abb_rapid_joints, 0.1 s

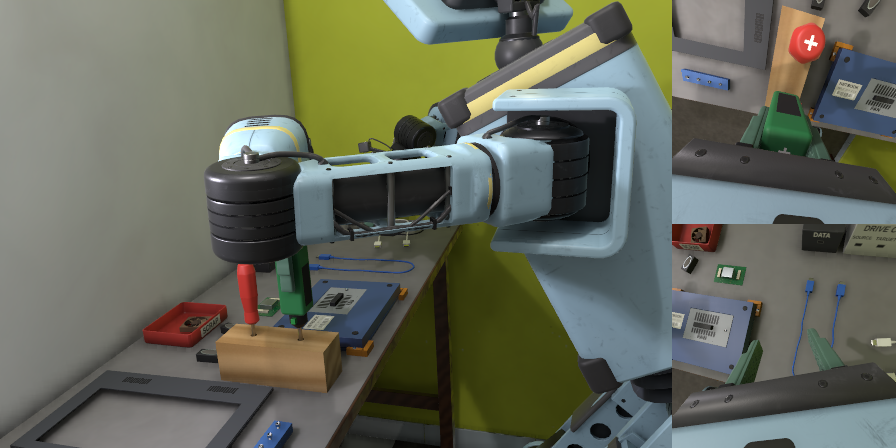R joints 83 74 -62 131 63 -64 -146, 472 -287 140, 50 22 -84, 40 -91 0, 64. L joints 118 44 -88 118 -87 93 75, 435 178 175, -1 1 -100, 2 -100 -1, 42. Torso joints 407. Base. Camera 7 1003 520, 38 -89 -27, -93 -37 -9
T_ROB_R: MoveAbsJ [83.1,74.5,-62.0,131.4,62.7,-64.2,-145.5], vmax, fine, tool0;
T_ROB_R: g_MoveTo 63.7;
T_ROB_L: MoveAbsJ [118.4,44.3,-87.7,118.1,-87.0,93.1,75.3], vmax, fine, tool0;
T_ROB_L: g_MoveTo 41.8;
Set_torso [407.2];
Set_base [0.0,0.0,0.0];

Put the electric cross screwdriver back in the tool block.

T_ROB_L: MoveAbsJ [118.4,44.3,-87.7,118.2,-87.1,93.1,75.3], vmax, fine, tool0;
T_ROB_L: g_MoveTo 31.8;
